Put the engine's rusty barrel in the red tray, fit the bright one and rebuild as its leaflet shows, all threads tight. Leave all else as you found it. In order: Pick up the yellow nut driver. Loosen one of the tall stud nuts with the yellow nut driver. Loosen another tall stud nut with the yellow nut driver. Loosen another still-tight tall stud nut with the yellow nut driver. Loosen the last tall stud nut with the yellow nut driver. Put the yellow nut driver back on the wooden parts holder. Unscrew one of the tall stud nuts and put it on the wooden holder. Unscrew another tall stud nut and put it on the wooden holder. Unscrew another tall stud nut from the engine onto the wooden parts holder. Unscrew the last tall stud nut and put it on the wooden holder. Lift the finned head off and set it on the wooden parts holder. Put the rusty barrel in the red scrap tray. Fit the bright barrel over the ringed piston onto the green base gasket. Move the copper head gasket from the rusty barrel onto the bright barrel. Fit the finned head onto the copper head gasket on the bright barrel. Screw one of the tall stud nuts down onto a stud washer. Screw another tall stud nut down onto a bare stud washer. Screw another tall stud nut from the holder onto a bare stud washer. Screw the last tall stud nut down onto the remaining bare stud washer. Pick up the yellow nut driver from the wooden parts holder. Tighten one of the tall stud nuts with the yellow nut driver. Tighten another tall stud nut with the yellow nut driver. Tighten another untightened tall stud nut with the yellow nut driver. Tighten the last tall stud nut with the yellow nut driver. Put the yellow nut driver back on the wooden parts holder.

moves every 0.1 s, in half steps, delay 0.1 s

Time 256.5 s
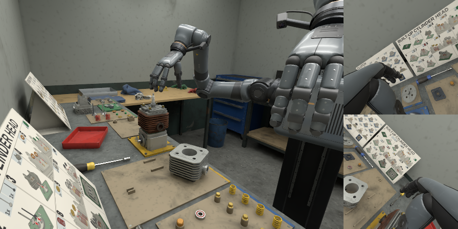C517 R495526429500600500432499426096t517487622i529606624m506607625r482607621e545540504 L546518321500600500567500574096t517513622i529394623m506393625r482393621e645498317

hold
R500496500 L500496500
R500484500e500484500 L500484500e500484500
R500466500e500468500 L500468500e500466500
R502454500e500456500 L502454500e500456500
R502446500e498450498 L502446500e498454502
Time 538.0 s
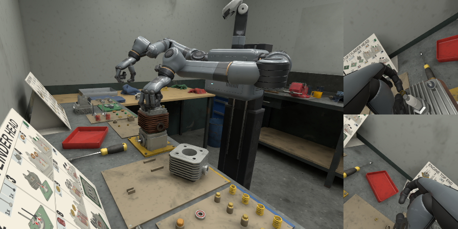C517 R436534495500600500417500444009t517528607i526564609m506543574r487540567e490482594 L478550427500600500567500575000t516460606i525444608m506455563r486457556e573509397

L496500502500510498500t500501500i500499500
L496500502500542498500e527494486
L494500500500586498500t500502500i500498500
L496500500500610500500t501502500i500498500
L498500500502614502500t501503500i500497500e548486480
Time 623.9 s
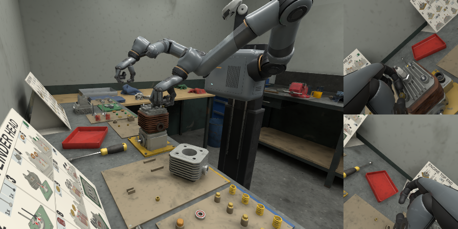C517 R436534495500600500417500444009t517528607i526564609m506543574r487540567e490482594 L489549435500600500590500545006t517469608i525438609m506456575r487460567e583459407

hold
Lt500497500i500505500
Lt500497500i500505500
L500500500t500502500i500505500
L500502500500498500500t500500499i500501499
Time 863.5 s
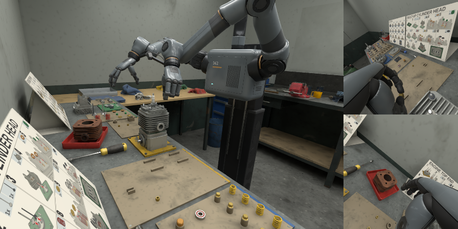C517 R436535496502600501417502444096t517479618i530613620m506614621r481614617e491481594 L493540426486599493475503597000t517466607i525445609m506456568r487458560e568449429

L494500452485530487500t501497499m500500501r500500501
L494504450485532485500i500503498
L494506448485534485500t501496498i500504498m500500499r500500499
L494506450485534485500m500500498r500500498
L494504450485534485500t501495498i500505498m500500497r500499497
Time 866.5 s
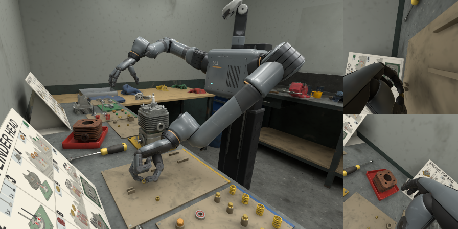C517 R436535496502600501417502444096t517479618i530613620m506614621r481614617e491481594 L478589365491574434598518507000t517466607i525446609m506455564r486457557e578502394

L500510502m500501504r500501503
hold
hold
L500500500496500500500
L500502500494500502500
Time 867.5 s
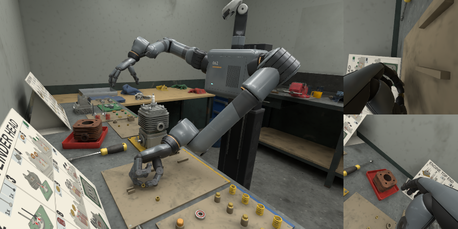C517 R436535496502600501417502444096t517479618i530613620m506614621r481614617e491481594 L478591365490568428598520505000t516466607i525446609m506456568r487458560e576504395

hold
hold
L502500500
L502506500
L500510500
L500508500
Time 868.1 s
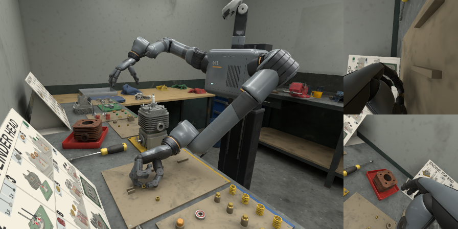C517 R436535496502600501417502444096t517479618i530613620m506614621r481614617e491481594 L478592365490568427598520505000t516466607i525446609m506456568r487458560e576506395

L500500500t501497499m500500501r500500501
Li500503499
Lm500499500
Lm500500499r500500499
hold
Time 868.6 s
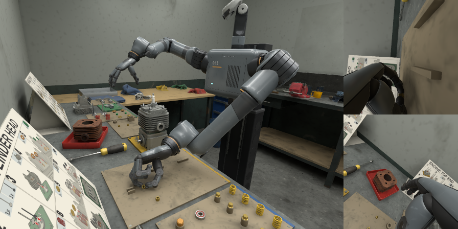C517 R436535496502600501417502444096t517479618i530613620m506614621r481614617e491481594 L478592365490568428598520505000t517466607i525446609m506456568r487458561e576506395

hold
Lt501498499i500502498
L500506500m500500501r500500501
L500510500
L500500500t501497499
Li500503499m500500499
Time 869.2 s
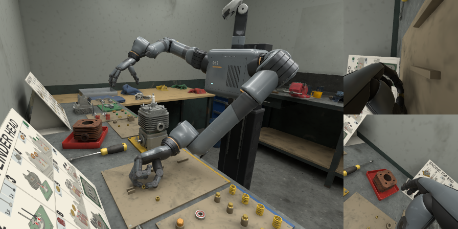C517 R436535496501600501417502444096t517479618i530613620m506614621r481614617e491481594 L478592365490568427598520505000t517466607i525446608m506456568r487458560e576506395

Lr500500499
hold
hold
hold
Li500502499
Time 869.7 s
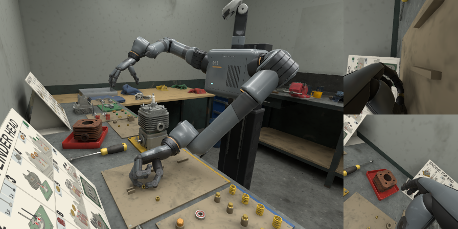C517 R436535496502600501417502444096t517479618i530613620m506614621r481614617e491481594 L478592365490568428598520505000t517466607i525446609m506456567r487458560e576506395

L502500500t500499500i500501500
Lt500501500i500499500
Li500499500
Lt500502500i500498500
Lt500503500i500497500
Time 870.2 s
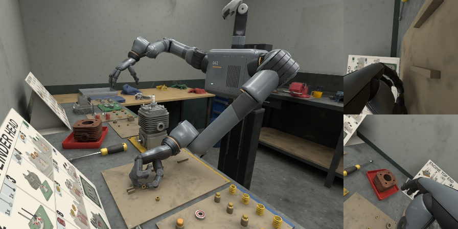C517 R436535496502600501417502444096t517479618i530613620m506614621r481614617e491481594 L478592365490568428598520505000t517467607i525445609m506456567r487458560e576506395

Lt500505500i500494500
Lt500505500i501491500m500500504r500501503
Lt500503500m500500506r500501505
Li500497500m500500506r500501505
Lr500500504
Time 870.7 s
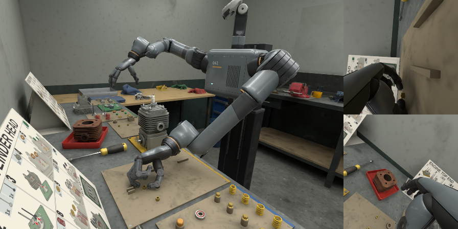C517 R436535496502600501417502444096t517479618i530613620m506614621r481614617e491481594 L478592365490568428598520505010t517472607i526435609m506456573r487459564e576506395

Lm500500502r500500502
hold
Lr500500501
hold
L500498500
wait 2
L500500500
Lt500499500i500501500
L500494500506498500500t501498500i500502500r500500499
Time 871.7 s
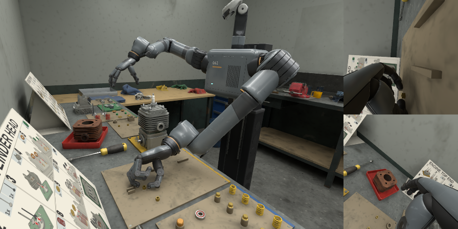C517 R436535496502600501417502444096t517479618i530613620m506614621r481614617e491481594 L478592365490568428598520505009t517472607i526436609m506456574r487459567e576506395

L500484498512494501500t500499500i500501500r500501500
L500478498514492501500
L500480500516492501500i500499500
L500484500516492503500
L498490500516492503500
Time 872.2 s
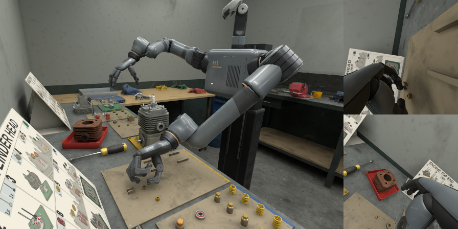C517 R436535496502600501417502444096t517479618i530613620m506614621r481614617e491481594 L478588365493576436597519513008t517471607i525437609m506456575r487460567e578502395

L500496500516492501500
L500498498516494501500
L500500498516494501500
L502500498516492501500
L502500498516492503500
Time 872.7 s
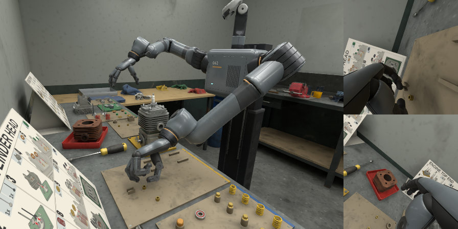C517 R436535496502600501417502444096t517479618i530613620m506614621r481614617e491481594 L478588365497586449596517523008t517471607i525436609m506456575r487460567e579500394

L500500498516492503500
L500500498516492501500e496490502
L500498500516492501500
L502500500516492501500
L502500498516492501500
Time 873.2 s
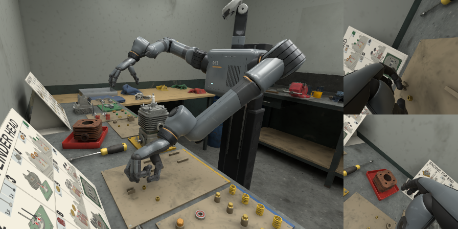C517 R436535496502600501417502444096t517479618i530613620m506614621r481614617e491481594 L478588365499593463593514533008t517471607i525436609m506456575r487460567e578498394

L502500498516492501500
L500500498516492501500
L500500498516492501500
L500498498516492501500
L502498498516492501500
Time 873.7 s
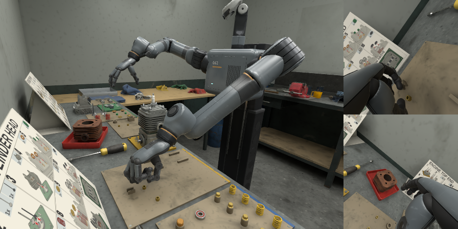C517 R436535496502600501417502444096t517479618i530613620m506614621r481614617e491481594 L478588365501597478590509542008t517471607i525436609m506456575r487460567e578497395

L502500498514492503500
L500502498514492503500e492492505
L500502498514492501500
L500500498514494501500
L500502500514494501500
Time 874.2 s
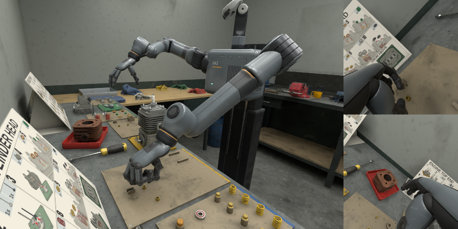C517 R436535496502600501417502444096t517479618i530613620m506614621r481614617e491481594 L479589365500600491587504549008t517471607i525436609m506456575r487460567e576495396

L500502498512494501500
L500500498512494501500e496504500
hold
L502500500
hold
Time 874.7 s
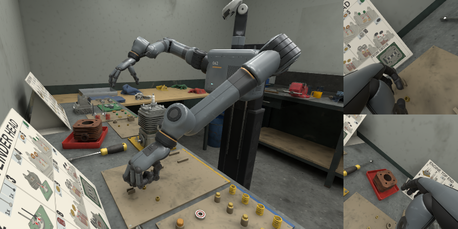C517 R436535496502600501417502444096t517479618i530613620m506614621r481614617e491481594 L478589365500600500585500552008t517471607i525436609m506456575r487460567e575495396

hold
L502504504502492500500
L506508505502488500500
L506516505500490500500
L502520504
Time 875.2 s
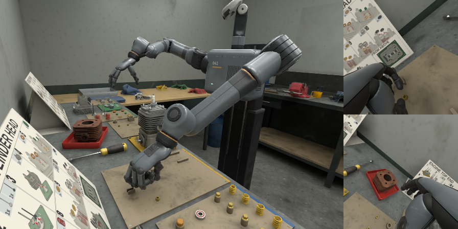C517 R436535496502600501417502444096t517479618i530613620m506614621r481614617e491481594 L480591366500600500582500558008t517471607i525436609m506456575r487460567e576496396

L500514502500498500500
hold
hold
hold
L500506498
L500510498
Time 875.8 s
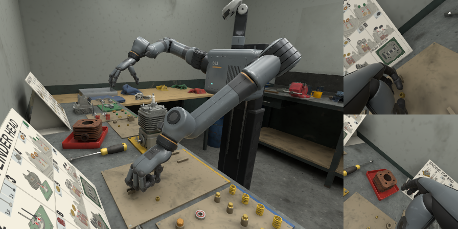C517 R436535496502600501417502444096t517479618i530613620m506614621r481614617e491481594 L479592366500600500581500559008t517471607i525436609m506456575r487460567e576498396

L500500500
Li500499501
hold
hold
L502500500
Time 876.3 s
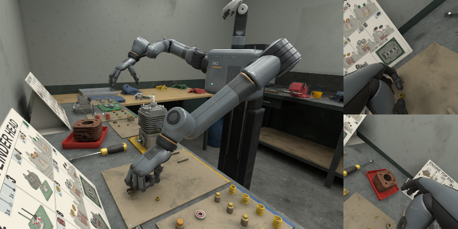C517 R436535496502600501417502444096t517479618i530613620m506614621r481614617e491481594 L479592366500600500581500558008t517471607i525436609m506456575r487460567e576498396

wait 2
L500506498
L502510500
L500500500
hold
L500500498
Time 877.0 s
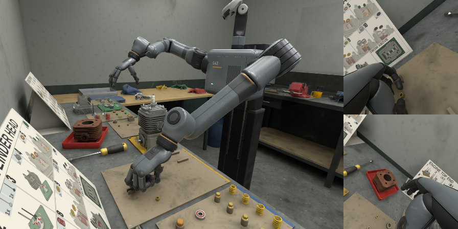C517 R436535496501600501417502444096t517479618i530613620m506614621r481614617e491481594 L479592366500600500581500559008t517471607i525436609m506456575r487460567e576498396

hold
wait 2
Lt500498500i500502500
Lt500495500i499505500
hold
Li499505500
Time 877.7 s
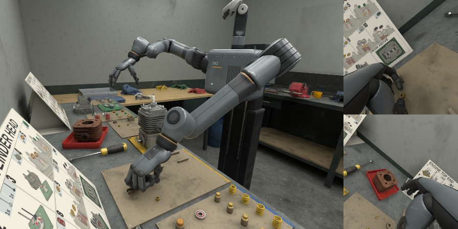C517 R436535496502600501417502444096t517479618i530613620m506614621r481614617e491481594 L479592366500600500581500558004t517468607i525439609m506456575r487460567e576498395

L502502500i499505499
Lt500498500i499505499
Lt500498500i499505500
Lt500497500i499504500
Lt501499499i500501499
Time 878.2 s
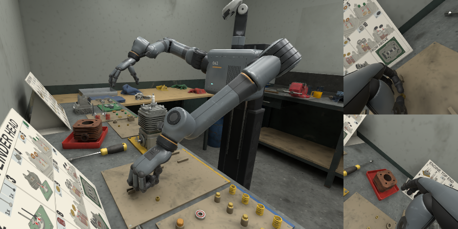C517 R436535496502600501417502444096t517479618i530613620m506614621r481614617e491481594 L479592366500600500581500559000t517466608i525445609m506456575r487460567e576498395

Lt501497498i500502497m500500498r500499498
Lt501496498i500503497m500500497r500500497
Lt501495498i500505498m500500497r500500497
Lm500500497r500500497
Lm500500497r500500497
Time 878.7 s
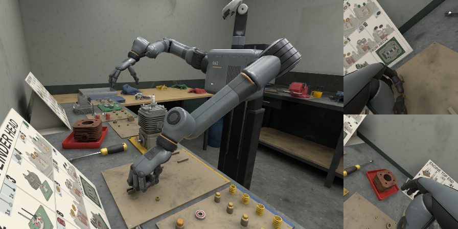C517 R436535496502600501417502444096t517479618i530613620m506614621r481614617e491481594 L479593366500600500581500559000t517466608i525445609m506456571r487460564e576498395

Lm500500497r500500497
Lt501496498i500504497
Lt500498499i500501499m500500501r500500501
Lt500501500i500499500
hold
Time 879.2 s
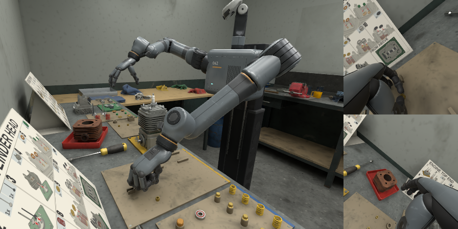C517 R436535496502600501417502444096t517479618i530613620m506614621r481614617e491481594 L479592366500600500581500559000t517466608i525445609m506456569r487460561e576498395

Lt500503500i500498500
Lt500505500i501493500m500500502r500500502
Lt500503500m500500504r500500503
Li500494500r500500503
Li500496500m500500503r500500503
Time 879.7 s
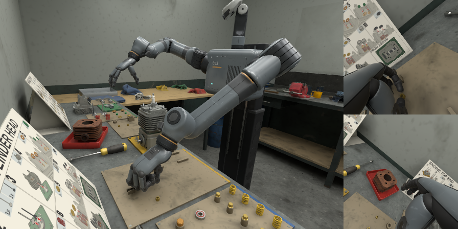C517 R436535496502600501417502444096t517479618i530613620m506614621r481614617e491481594 L479592366500600500581500558005t517470608i525439609m506456573r487460564e576498395

L500502500
hold
L502504500i500499501
L502508500
L502512500
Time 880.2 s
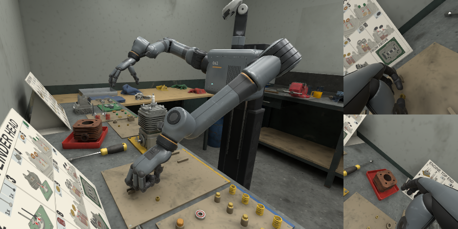C517 R436535496501600501417502444096t517479618i530613620m506614621r481614617e491481594 L479592366500600500581500559007t517470608i525437609m506456575r487460567e576498395

L504514500i500500501
L504514500
hold
Li500501501
hold
Lt500501500i500499501
L506508500
L506500500502498496500i500499500
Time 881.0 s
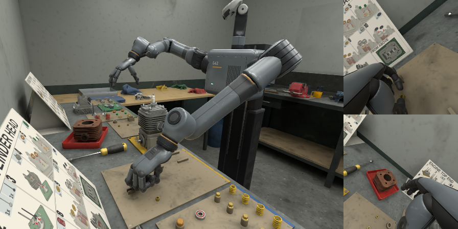C517 R436535497501600501417502444096t517479618i530613620m506614621r481614617e491481594 L479592366499600500581501558007t517470608i525437609m506456575r487460567e577498395

L504496500500486496500
L504494500500472498500
L502494504502454500500i500501500
L502496504500440500500e473504512
L500500504500430498500
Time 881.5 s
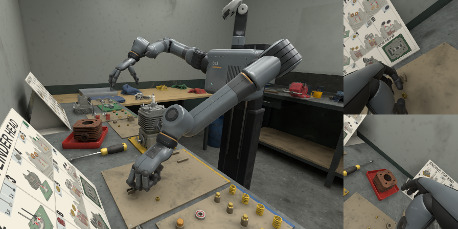C517 R436535496501600501417502444096t517479618i530613620m506614621r481614617e491481594 L481591366500600501563499578008t517471608i525437609m506456575r487460567e574498396

L500500502500426498500
L500504504500426498500e449518532
L500504504498428500500
L500504504498438500500
L502506504500450498500
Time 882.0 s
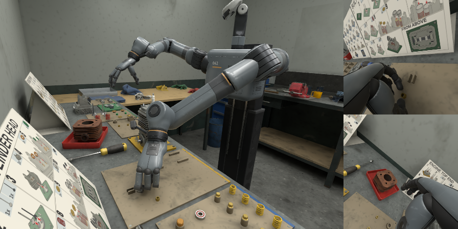C517 R436535496502600501417502444096t517479618i530613620m506614621r481614617e491481594 L481592367499600500501500600008t517471608i525437609m506456575r487460567e562504404

L502506502500470498500
hold
hold
hold
L500500498
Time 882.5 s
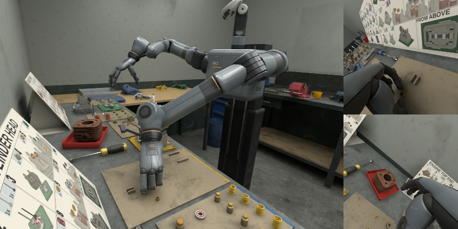C517 R436535496502600501417502444096t517479618i530613620m506614621r481614617e491481594 L481593367500600500483500599008t517471608i525437609m506456575r487460567e559507407

L498502496
L498504496
L500506498
hold
L500502500
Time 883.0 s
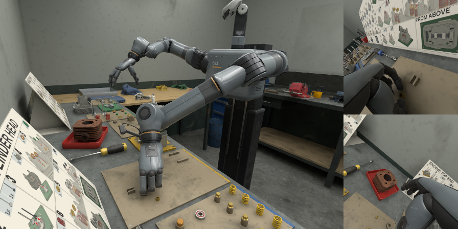C517 R436535496502600501417502444096t517479618i530613620m506614621r481614617e491481594 L481594367500600500483500599008t517471608i525437609m506456575r487460567e559508407

L500502500
Li500499500
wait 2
Lt500496500i499505500
L500502500
Lt500496500
Lt500497500i499505500
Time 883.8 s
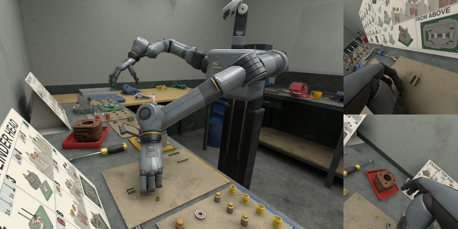C517 R436535496502600501417502444096t517479618i530613620m506614621r481614617e491481594 L481594367500600500483500599002t517467607i525442609m506456575r487460567e559508407

hold
Lt500501500i500502500
Lt501500499i500501499r500500499
Lt501497498i500503498m500500497r500500497
hold
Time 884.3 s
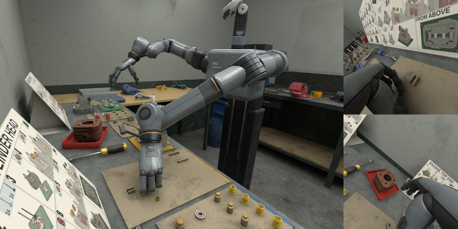C517 R436535496502600501417502444096t517479618i530613620m506614621r481614617e491481594 L481594367500600500483500599000t517467607i525444608m506456574r487460566e559508407

Lt501495499i500504499m500500497r500500497
Lm500500497r500500497
Li500504498m500500497r500500497
Lm500500497r500500497
L500492500m500500497r500500497
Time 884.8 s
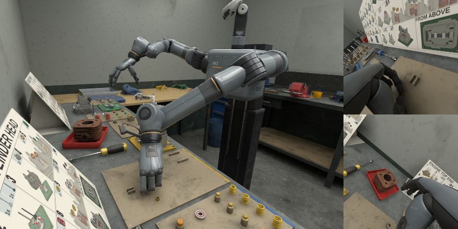C517 R436535496502600501417502444096t517479618i530613620m506614621r481614617e491481594 L481594367500600500483500599000t517466607i525445609m506456569r487460561e559508407

L500476500e502476498
L502456504m500500497r500499498
L505440512
L508424521500498500500
L511408533m500499498r500499499
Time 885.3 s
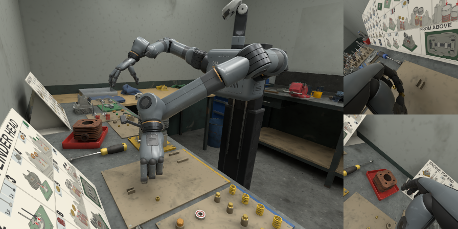C517 R436535496502600501417502444096t517479618i530613620m506614621r481614617e491481594 L481581369500600500483500598000t517466607i525445609m506456565r487459558e562498405

L513396539e527428490
L513392541e524424498
L516394547502498498500
L519400557502496498500
L522414570
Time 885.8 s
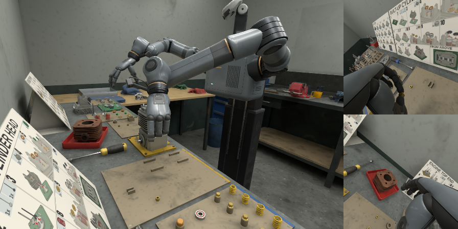C517 R436535496502600501417502444096t517479618i530613620m506614621r481614617e491481594 L486553382499600500481500598000t517466607i525445609m506455564r487458557e570479403

L527432584500498498500
L532450598e517456511
L535468605502498498500e509462513
L535480609e501470516
L533486612502498498500
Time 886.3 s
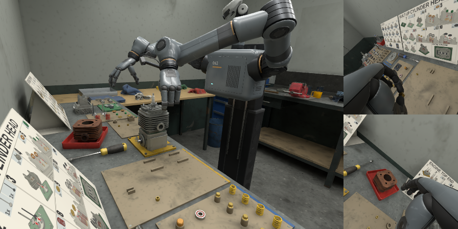C517 R436535496502600501417502444096t517479618i530613620m506614621r481614617e491481594 L494541408499600500480500598000t517466607i525445609m506455564r487458557e574469406

L519494609
L495500603500498498500
L473508589
L462514571502498498500
L468520549e457510534
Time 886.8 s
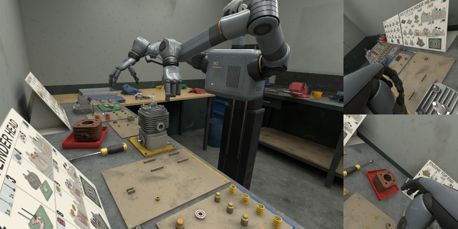C517 R436535496502600501417502444096t517479618i530613620m506614621r481614617e491481594 L492542433500600500478501598000t517466607i525445609m506455564r487458557e563468415

L484526525
L495522508500500502500
L500512500
hold
hold
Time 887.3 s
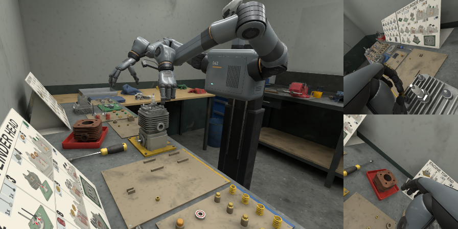C517 R436535496501600501417502444096t517479618i530613620m506614621r481614617e491481594 L490546436500600500478500598000t517466607i525445609m506455564r487458557e559470417

hold
L502506502
L502512502
L502512502
L500510500
